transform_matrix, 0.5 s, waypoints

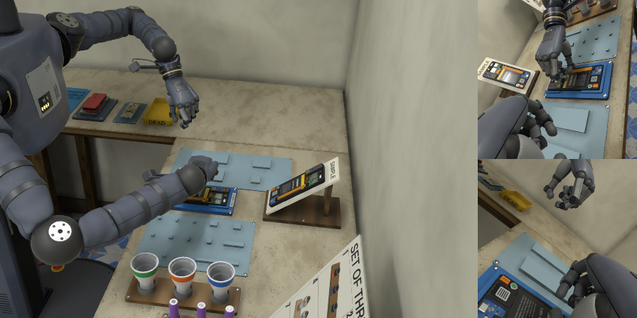R 492 23 842, 1 40 -91, 0 91 40, 5, tips 17 33 106, 18 61 108, 6 44 74, -9 40 66, -21 39 59. L 404 188 921, 0 0 -100, -67 75 -1, 12, tips 17 -28 106, 17 -66 108, 6 -43 74, -10 -40 66, -21 -39 60. Base. Camera 714 -1049 1644, -9 83 -55, 99 13 3
right matrix: -1.000 -0.004 0.008 0.492 -0.001 0.915 0.404 0.023 -0.009 0.404 -0.915 0.842; gripper: 0.005; thumb: 0.017 0.033 0.106; index: 0.018 0.061 0.108; middle: 0.006 0.044 0.074; ring: -0.009 0.040 0.066; little: -0.021 0.039 0.059
left matrix: -0.745 -0.667 0.004 0.404 -0.667 0.745 -0.003 0.188 -0.001 -0.005 -1.000 0.921; gripper: 0.012; thumb: 0.017 -0.028 0.106; index: 0.017 -0.066 0.108; middle: 0.006 -0.043 0.074; ring: -0.010 -0.040 0.066; little: -0.021 -0.039 0.060
base: 0.000 0.000 0.000

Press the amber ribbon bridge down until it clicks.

right matrix: -1.000 -0.001 0.002 0.483 -0.001 0.912 0.409 0.023 -0.002 0.409 -0.912 0.829; gripper: 0.004; ring: -0.010 0.040 0.066; little: -0.021 0.040 0.059
left thumb: 0.017 -0.027 0.106
